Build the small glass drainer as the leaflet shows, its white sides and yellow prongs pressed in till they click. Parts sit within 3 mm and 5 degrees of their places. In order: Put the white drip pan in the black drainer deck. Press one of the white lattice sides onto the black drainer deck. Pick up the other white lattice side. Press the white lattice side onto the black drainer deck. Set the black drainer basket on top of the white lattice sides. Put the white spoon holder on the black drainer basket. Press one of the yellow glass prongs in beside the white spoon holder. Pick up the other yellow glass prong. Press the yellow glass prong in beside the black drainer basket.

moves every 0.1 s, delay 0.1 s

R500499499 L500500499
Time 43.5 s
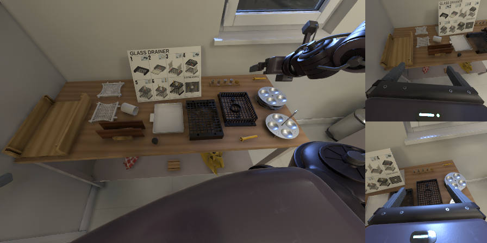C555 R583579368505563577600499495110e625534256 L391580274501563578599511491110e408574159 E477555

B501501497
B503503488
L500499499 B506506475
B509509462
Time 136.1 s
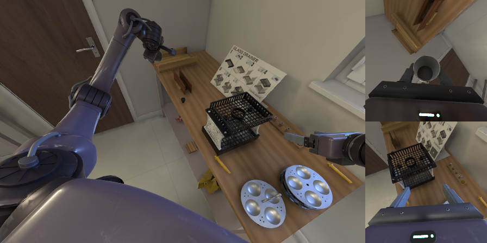C551 R594590313496570571600500506086e628555197 L472585432489569571461563433055e438578332 E527550

L551499491502495483500e535525495
L550499487501494483500e533523493
L548499485500494484500e531521491
L548499482499494484500e530520489
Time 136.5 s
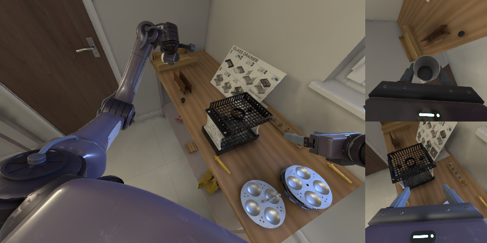C551 R594590313496570571600500506086e627555197 L495585428500570571484571431055e454589329 E527550

L547499479499494484500e527518488
L545499476499495484500e524517487
L543499474498495484500e522516486
L541499471497494484500e521514485
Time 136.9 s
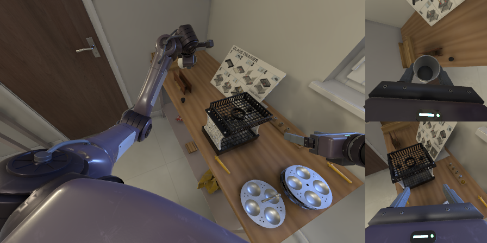C551 R594590313496570571600500506086e627555197 L515585419511570570508570429055e465597322 E527550

L539499468496494484500e519513485
L537499466495494484500e518511485
L536500464495494485500
L535500463494494485500
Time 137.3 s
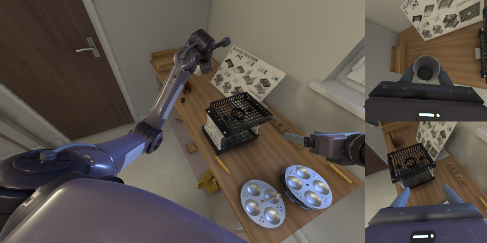C551 R594590313496570571600500506086e627555197 L533585405522571567530560426055e473603315 E527550

L535499463493494485500
L535500464493494485500
L535501464493494486500
L534503464492494486500
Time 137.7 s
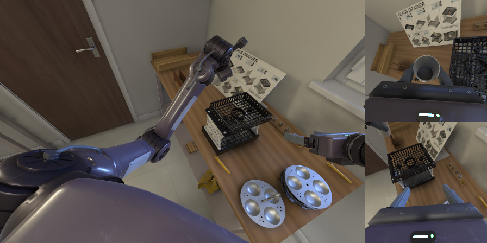C551 R594590313496570571600500506086e627555198 L549586389532571562549543424055e479605310 E527550

L533506464491494487500e514501491
L532513465490494487500
L530521467490493487500
L523529474490493488500
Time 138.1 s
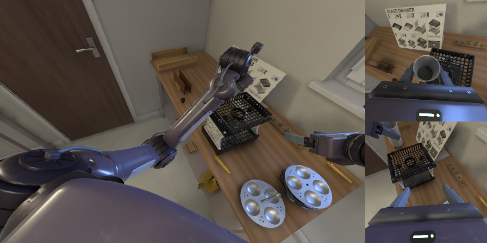C551 R594590313496570571600500506086e627555198 L564590373542572555563521425055e483608304 E527550

L515534482491494489500
L507531490493496492500
L501522496495497495500
L499511499497499497500
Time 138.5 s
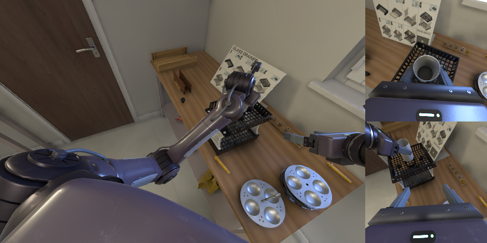C551 R594590313496570571600500506086e627555198 L571605367548573549571501429055e485613294 E527550

hold
L499499500500500500500
hold
hold
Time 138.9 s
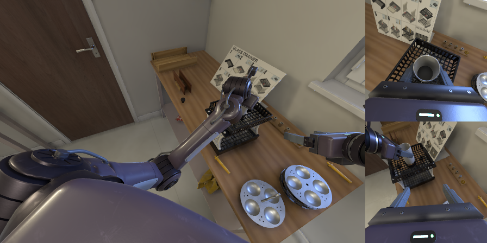C551 R594590313496570571600500506086e627555198 L571606367548573548571500429055e486613292 E527550

hold
L498498499e498500502
Le496500503
L497499500499500500500
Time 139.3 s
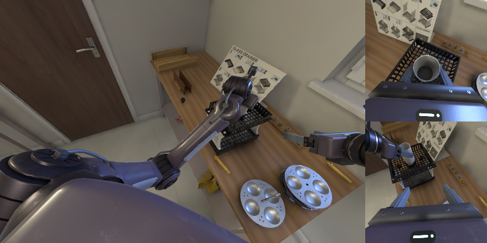C551 R594590313496570571600500506086e627555198 L571606367548573549571500430055e484614293 E527550

L497500501498500501500
L499502500
L499505500
L498508499
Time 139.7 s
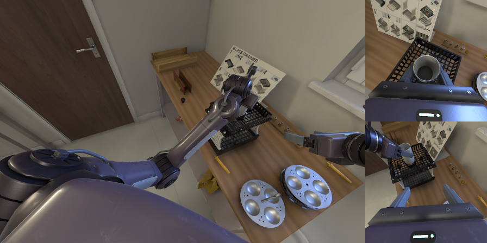C551 R594590313496570571600500506086e627555198 L571607367547574547571500430055e485613293 E527550

L498508499
L498508499
L498508499
L499505500
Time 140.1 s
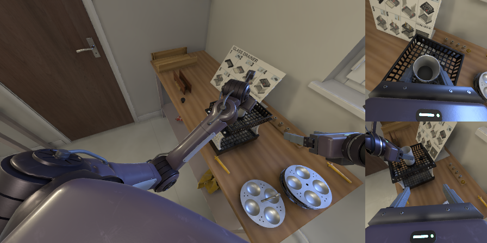C551 R594590313496570571600500506086e627555198 L570611367547574547571500430055e484615291 E527550

L499501500
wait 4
L497500500
hold
hold
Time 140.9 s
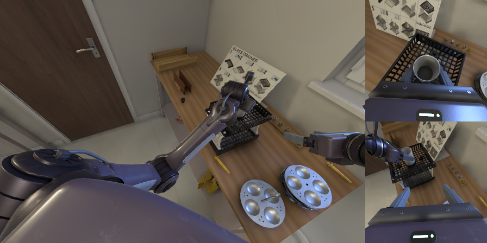C551 R594590313496570571600500506086e627555198 L570612367547574547571500430055e484615291 E527550

hold
L498500500500500500521
hold
hold
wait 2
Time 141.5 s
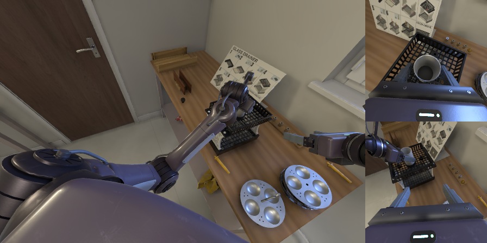C551 R594590313496570571600500506086e627556198 L570612367547574547571500430076e484615291 E527550

hold
L497496497
L493491494
L488484490e499499505
L484476484e496498510
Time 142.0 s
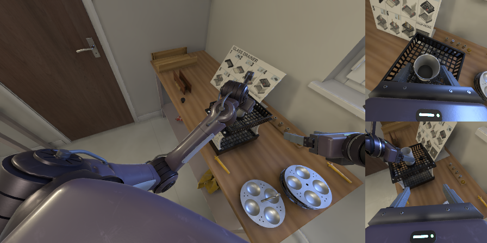C551 R594590313496570571600500506086e627556198 L568609366547574548571500430076e482615291 E527550

L483473482e492496515
L485478486
L490486491
L495493496
